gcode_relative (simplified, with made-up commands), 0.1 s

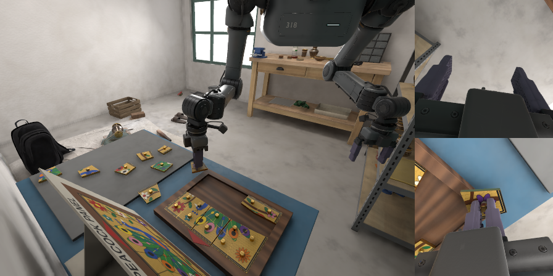R 339 -365 71, -1 0 -100, -91 -41 1, 11. L 199 276 52, 0 0 -100, 0 -100 0, 94. Base. Camera 902 -251 496, -86 -12 -49, -14 99 0

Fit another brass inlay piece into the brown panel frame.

T1 G91 G1 X8.6 Y10.3 Z-1.3 A-0.1 B0.1 C4.3 S0.0
